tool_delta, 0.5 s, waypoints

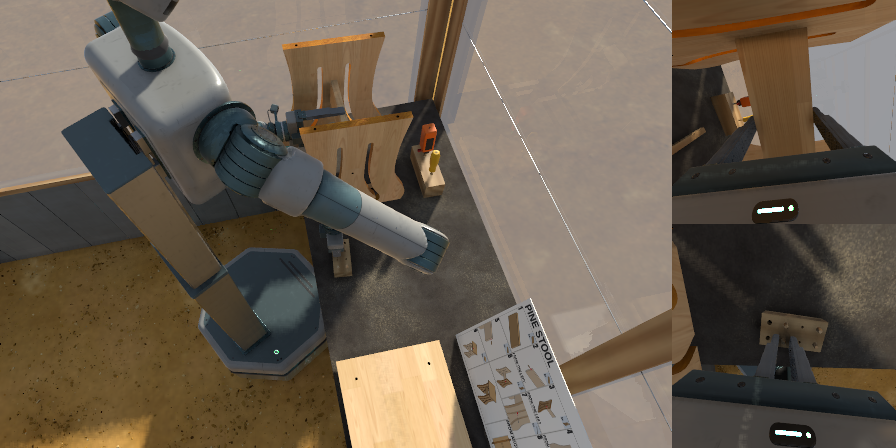R -59 1341 638, 0 100 0, 8 0 -100, 20. L -35 1070 950, 98 5 21, 6 -100 -6, 100. Base. Camera 2099, -4 88 48, 100 5 0

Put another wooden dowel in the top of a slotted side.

R499499500500500499480 L501514501491500498490 B500500500
